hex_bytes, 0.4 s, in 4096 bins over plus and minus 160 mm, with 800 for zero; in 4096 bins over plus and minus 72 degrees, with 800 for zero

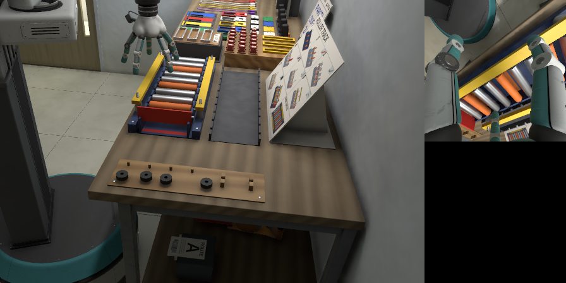R -169 503 1186, 4 100 -2, 99 -4 -10, 158, tips 0 -91 147, 86 -28 147, 52 72 147, -53 72 147, -86 -28 147. Base. Camera 1425, 3 56 83, 100 -6 0

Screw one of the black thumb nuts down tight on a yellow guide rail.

75581380C7FF8007C709B8008777FF7AB8177FE7CE7B28028387BC7F68558187FE800800800
